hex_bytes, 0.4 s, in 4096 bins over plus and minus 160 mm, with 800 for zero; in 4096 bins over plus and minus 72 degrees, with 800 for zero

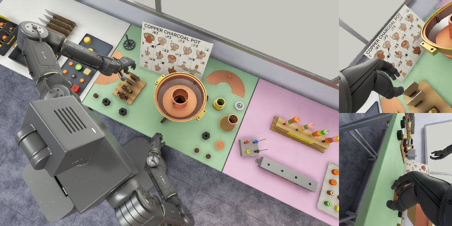R -46 1177 158, 57 74 35, -49 -3 87, 28, tips 13 19 105, 20 60 106, 5 60 106, -8 34 55, -18 33 50. L -217 1010 519, 0 100 0, -60 0 -80, 25, tips 12 -21 104, 20 -58 105, 5 -58 105, -9 -34 56, -18 -33 50. Base. Camera 1228, 0 96 26, 100 0 0

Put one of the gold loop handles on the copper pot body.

800800800800800800A42800800800800800800800800800800800800800800800735A4AB427FD8017AEB12800800800800800800800800800800800800800800800800800800
